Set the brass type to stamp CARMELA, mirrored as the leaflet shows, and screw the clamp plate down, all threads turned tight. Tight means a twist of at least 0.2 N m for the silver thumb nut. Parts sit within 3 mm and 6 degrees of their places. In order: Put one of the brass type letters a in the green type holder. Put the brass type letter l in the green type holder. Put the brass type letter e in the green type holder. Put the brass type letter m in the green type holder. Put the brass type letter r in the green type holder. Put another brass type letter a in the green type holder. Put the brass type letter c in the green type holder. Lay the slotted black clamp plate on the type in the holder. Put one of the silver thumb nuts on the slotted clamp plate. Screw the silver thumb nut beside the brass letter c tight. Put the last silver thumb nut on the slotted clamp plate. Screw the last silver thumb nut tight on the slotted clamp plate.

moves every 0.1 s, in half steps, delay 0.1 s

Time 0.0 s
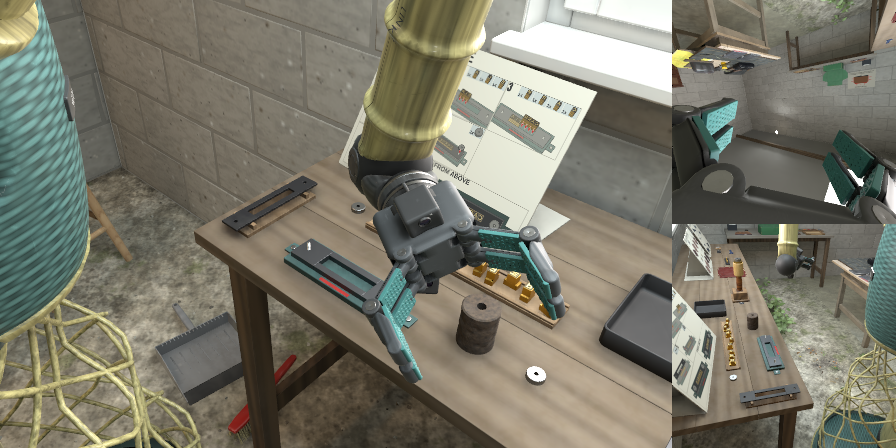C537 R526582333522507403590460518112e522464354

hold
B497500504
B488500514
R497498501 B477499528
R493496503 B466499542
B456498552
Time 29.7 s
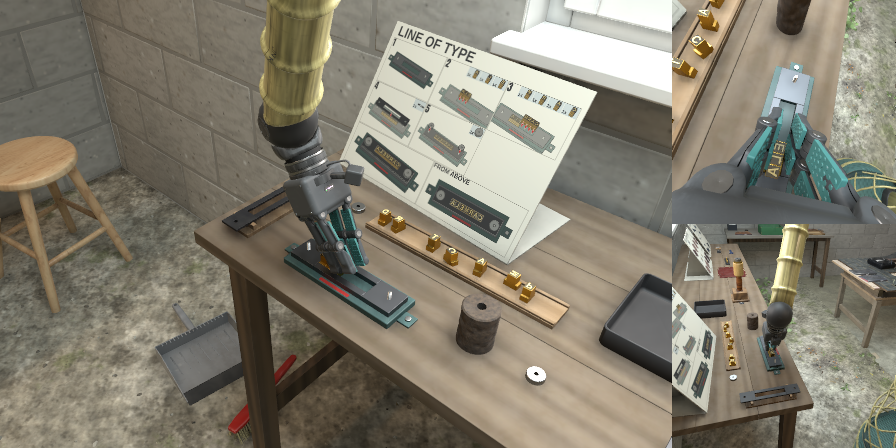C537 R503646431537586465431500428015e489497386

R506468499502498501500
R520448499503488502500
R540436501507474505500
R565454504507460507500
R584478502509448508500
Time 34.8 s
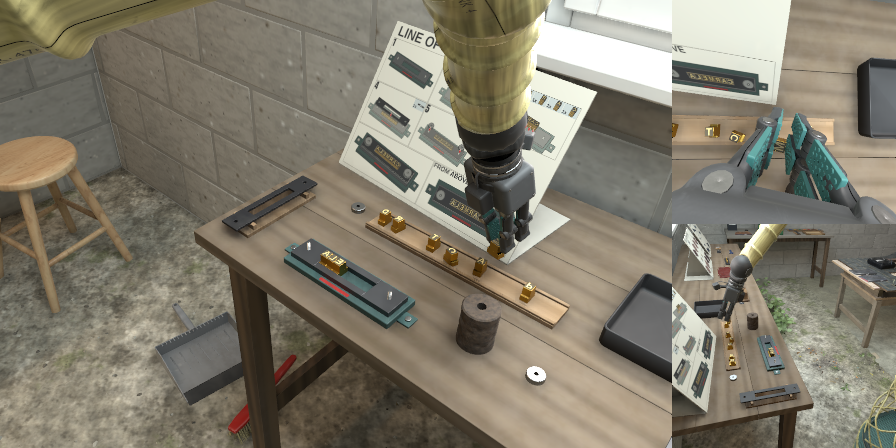C537 R561632432531593520550502414015e505500338

R430490500504550505500
R428492499503552507500
R424494501504552505500
R419498497502552504500
R419500495499554504500
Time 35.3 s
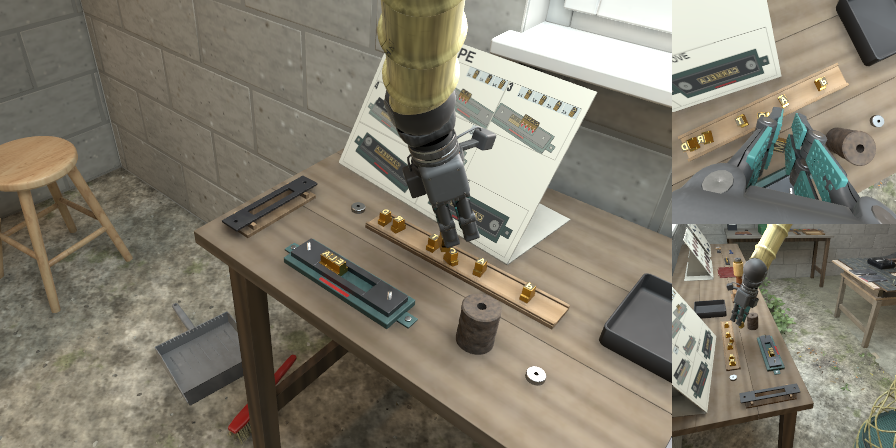C537 R542631431534594509505508400015e500489347

R416502495498556503500e479478551
R414504494498558503500e478482556
R412504493493558503500
R414506494489554505500
R429530494491546506500
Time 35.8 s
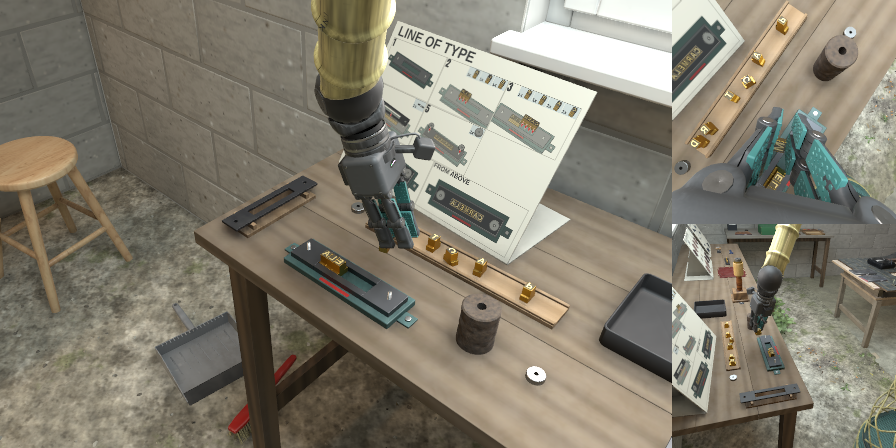C537 R519631429532594489453505412015e494483360

R446550497493536503500
R472546498496520502500
R488530499
R496516499
R498508499
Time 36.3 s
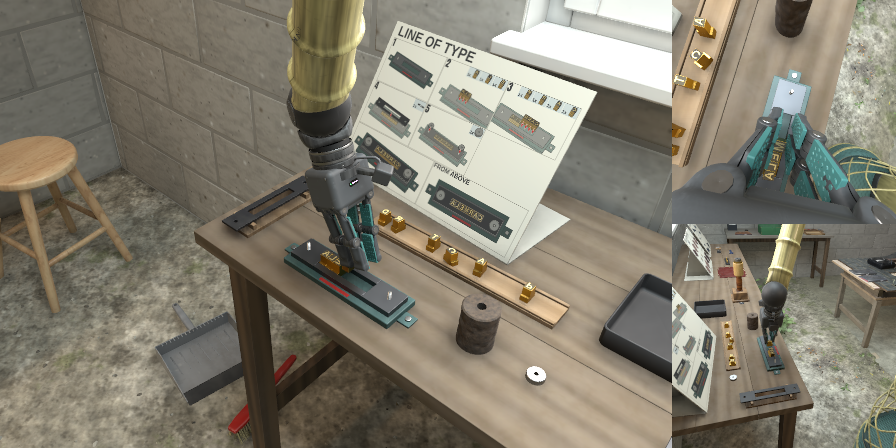C537 R508641427524594476431499428015e493489371

R502504501
hold
hold
hold
R497500501503500495500
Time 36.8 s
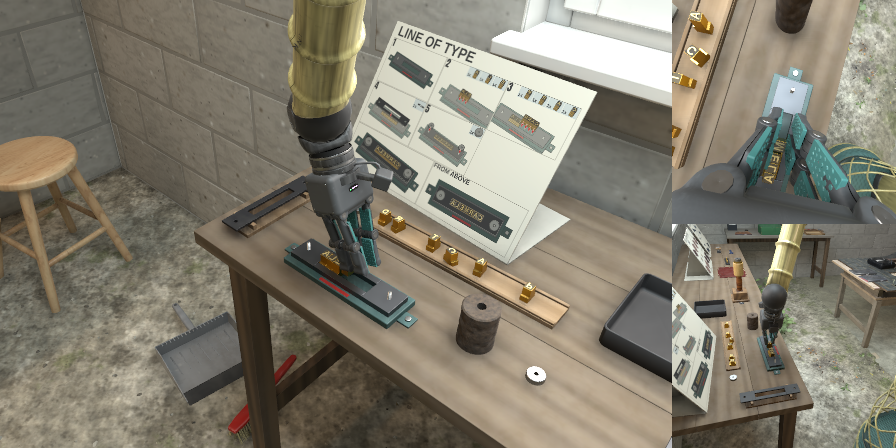C537 R508642427524594476431500427015e494490372

R497504501511500488500
R496508499516500484500
R494508501511500491500
R496508499
R498508499
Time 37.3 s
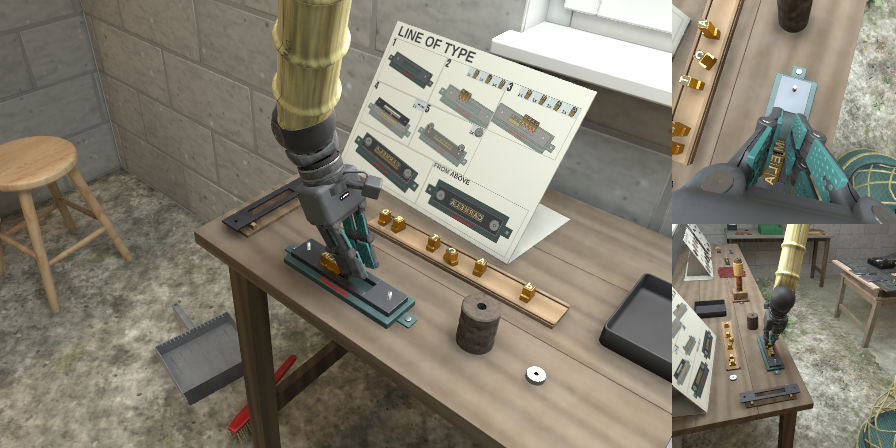C537 R507644427532593484431512428015e492489374

R497506498499500502500
R497506501495500504500
R501510503490500508500
R503508507489500509500
R503506507490500510500e503516509
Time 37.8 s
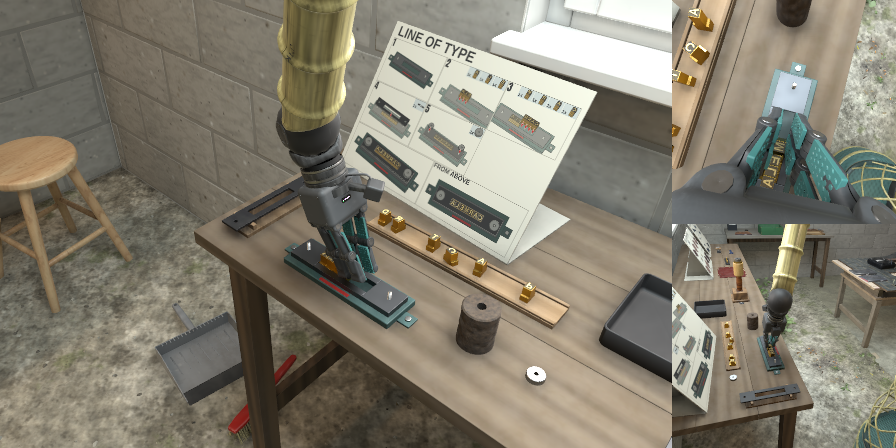C537 R507646428528594479431504428015e493492375

R497504508
R494504508499500502500
R493504507
hold
hold
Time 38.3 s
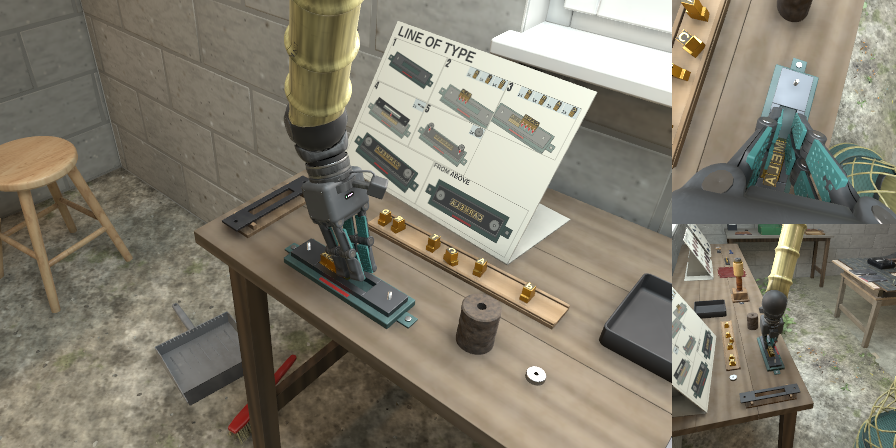C537 R506647429525594476431500428015e493493376

R499502502500500500510
R498498499500500500507
R498486499
R502470501
R516454516509498497500
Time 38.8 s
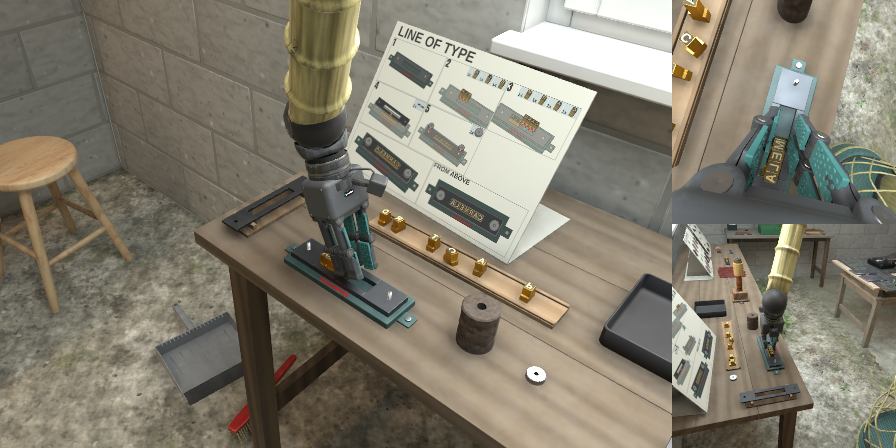C537 R506644429525594476431500428022e492491375

R532448534518496495500
R550462554525498495500
R562482572528500495500
R568492581522506500500
R564492583511512508500
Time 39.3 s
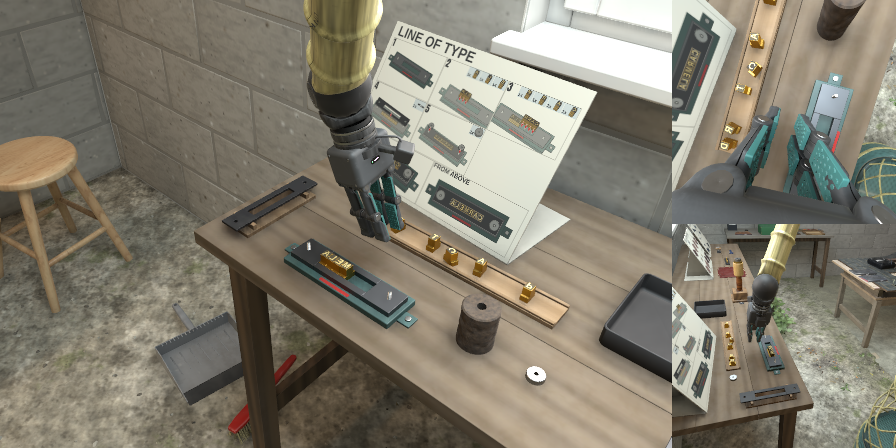C537 R520635445527596495431516429022e495490369

R554494577499518516500
R542500566488520521500
R524520543489514516500
R510534521493508510500
R503528507497504505500
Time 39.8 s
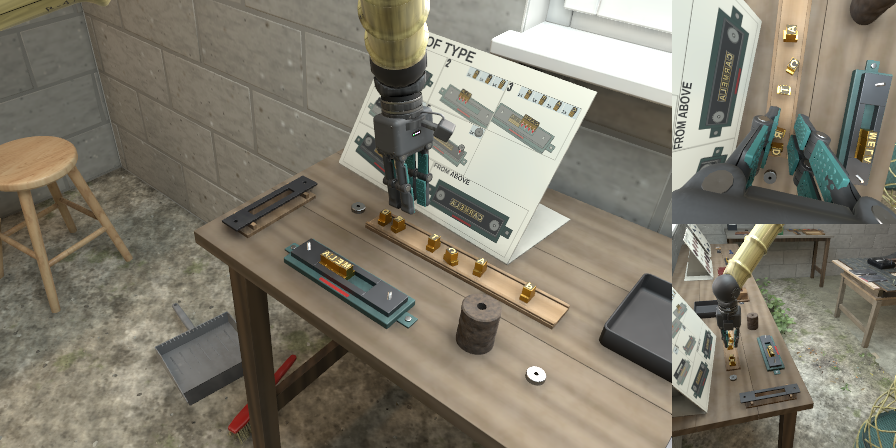C537 R529639460511598486420500439022e497507377

R499512502
R497504501
R500500500
hold
hold
R497516498
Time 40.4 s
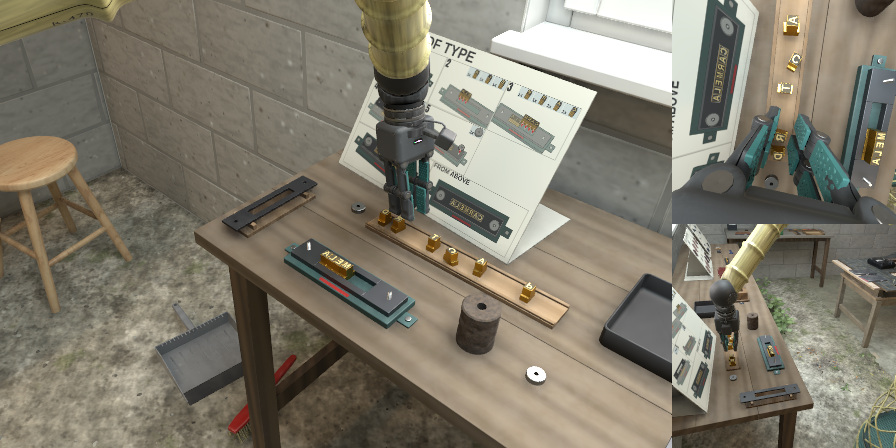C537 R530640461510598486420500440022e497509378

R497530498
R497532498500502500500
R498526499
R498518499
R499512502
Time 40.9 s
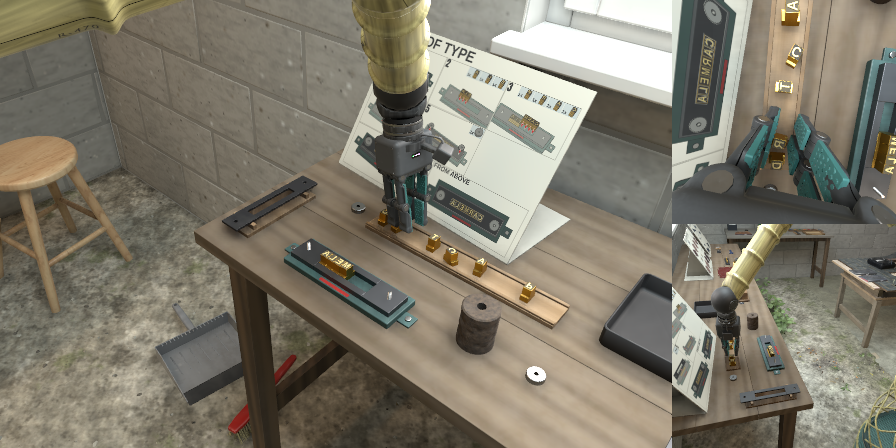C537 R529647460510598486420499441022e497514380

hold
hold
R498498499501500498478
hold
hold
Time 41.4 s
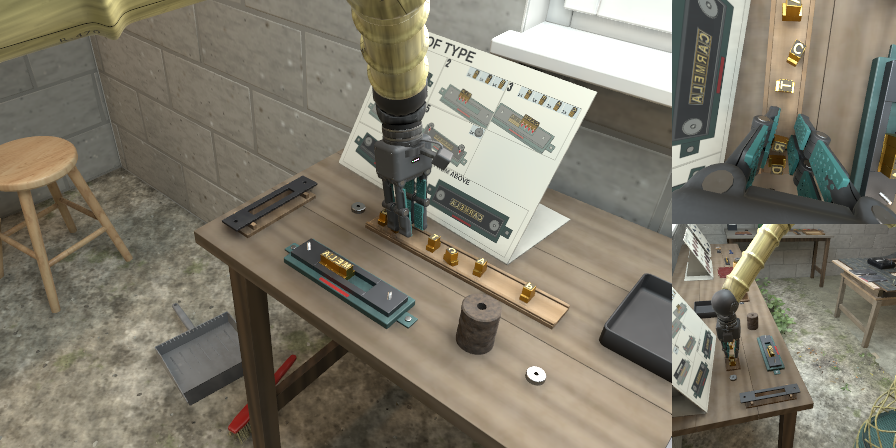C537 R529648460511598486420500441016e497514380

R499500502
hold
hold
R500486500
R498470499
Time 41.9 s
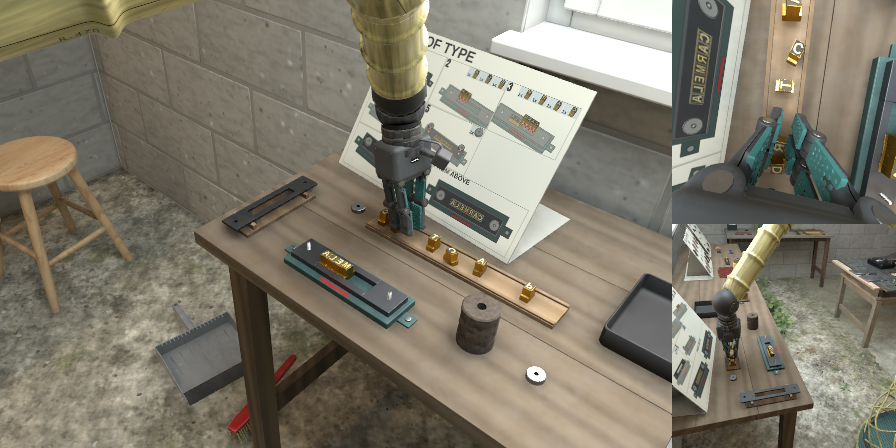C537 R529648460511598486420500441015e497514380

R496448495504498498500e497454483
R495434487507494493500e498436467
R487448462514488488500e503428443
R477474438520482485500e503426429
R463488420515480489500
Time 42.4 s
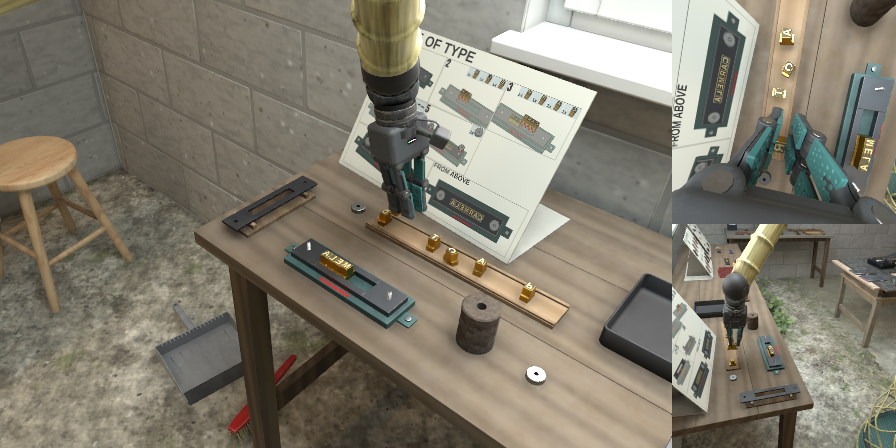C537 R527636454519598495424511436015e497501372

R451490413505484496500
R445496411491490506500
R444502412482494512500
R453520428480498515500
R463536448481502513500
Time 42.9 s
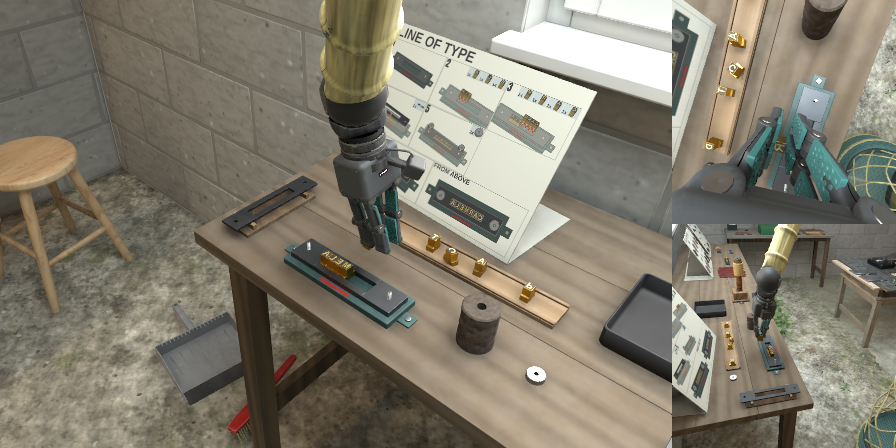C537 R513636428516598494432507427015e499489354

R481536472487502508500
R493528493
R498516499
R500508500
hold
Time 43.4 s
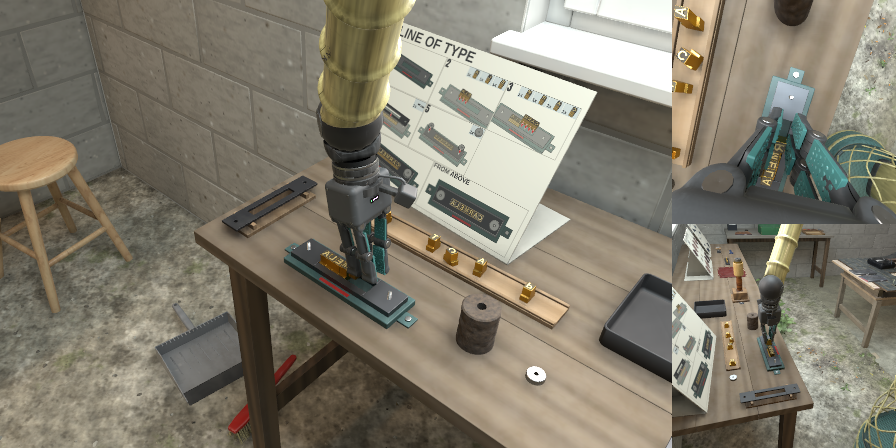C537 R511643424513598488431500427015e500493356

R499500502
hold
hold
R500500500
R497504501505500493500
R497506501509500487500e487480522
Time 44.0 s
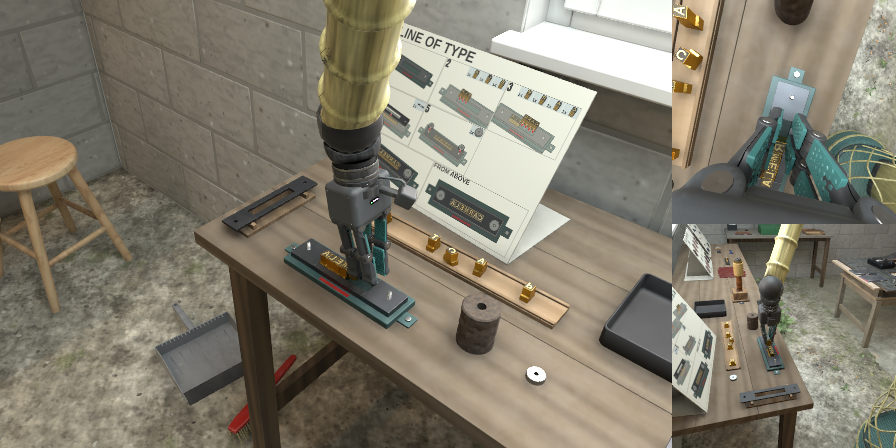C537 R511644424513598489431501427015e500493356

R494506501511500484500
R492508502508500489500
R494510501503500495500
R498508499
R498508496
